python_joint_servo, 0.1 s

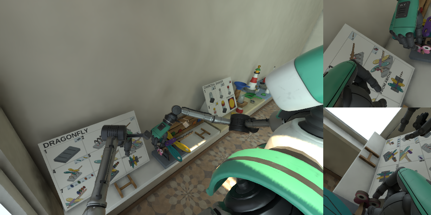R joints 52 16 -52 77 74 -71 -46, 494 50 902, -1 7 -100, 5 100 7, 5, tips 15 33 125, 16 61 125, 7 44 71, -10 40 61, -22 40 56. L joints 40 63 -36 112 71 -65 0, 487 230 992, 0 0 -100, -81 59 0, 6, tips 15 -32 124, 15 -62 126, 6 -44 74, -10 -40 66, -21 -39 60. Torso joints 312. Base. Camera 54 424 1498, 65 -56 -51, -63 -77 4
right.servo_j([0.900, 0.273, -0.905, 1.345, 1.292, -1.232, -0.810])
right.gripper.move(0.005)
right.move_thumb(0.015, 0.033, 0.125)
right.move_index(0.016, 0.061, 0.125)
right.move_middle(0.007, 0.044, 0.071)
right.move_ring(-0.010, 0.040, 0.061)
right.move_little(-0.022, 0.040, 0.056)
left.servo_j([0.707, 1.102, -0.630, 1.959, 1.247, -1.129, 0.005])
left.gripper.move(0.006)
left.move_thumb(0.015, -0.032, 0.124)
left.move_index(0.015, -0.062, 0.126)
left.move_middle(0.006, -0.044, 0.074)
left.move_ring(-0.010, -0.040, 0.066)
left.move_little(-0.021, -0.039, 0.060)
torso.move(0.312)
base.move(0.000, 0.000, 0.000)

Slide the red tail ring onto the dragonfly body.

right.servo_j([0.908, 0.275, -0.901, 1.355, 1.294, -1.242, -0.799])
right.gripper.move(0.004)
right.move_middle(0.006, 0.043, 0.073)
right.move_ring(-0.010, 0.040, 0.063)
right.move_little(-0.021, 0.039, 0.058)
left.gripper.move(0.005)
left.move_index(0.015, -0.062, 0.125)
left.move_middle(0.006, -0.043, 0.074)
